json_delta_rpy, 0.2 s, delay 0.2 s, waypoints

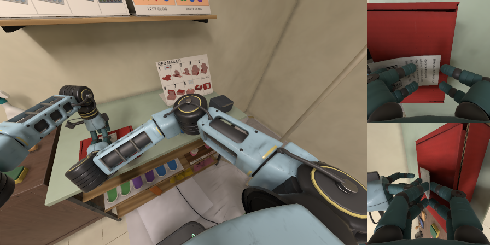R 540 116 116, 83 -3 -55, -55 3 -83, 0, tips 19 -4 130, 19 7 130, -19 6 130, -19 -6 130. L 617 117 97, -1 -1 -100, 100 -4 -1, 38, tips 19 27 111, 19 -28 113, -19 -26 111, -19 27 111. Base. Head -29 45. Camera 127 -19 548, 62 -36 -70, -48 -87 2

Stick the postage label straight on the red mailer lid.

{"right": {"position": {"x": 0.0, "y": 0.5, "z": -0.3}, "rotation": {"roll": 0.0, "pitch": 0.1, "yaw": 0.0}, "thumb": {"thumb_x": 0.0, "thumb_y": 10.7, "thumb_z": -5.9}, "index": {"index_x": 0.0, "index_y": -17.0, "index_z": -9.0}, "middle": {"middle_x": 0.0, "middle_y": -15.6, "middle_z": -8.8}, "ring": {"ring_x": 0.0, "ring_y": 15.8, "ring_z": -8.9}}, "left": {"position": {"x": -1.0, "y": -2.0, "z": -33.1}, "rotation": {"roll": 0.3, "pitch": -0.2, "yaw": 0.1}, "grip": 0.27, "thumb": {"thumb_x": 0.0, "thumb_y": -5.4, "thumb_z": -1.5}, "index": {"index_x": 0.0, "index_y": 5.7, "index_z": -3.1}, "middle": {"middle_x": 0.0, "middle_y": 5.9, "middle_z": -1.4}, "ring": {"ring_x": 0.0, "ring_y": -3.7, "ring_z": -2.0}}, "base": {"forward": 0.1, "left": 0.0, "turn_left": 0.0}, "head": {"pan": 0.2, "tilt": 0.1}}
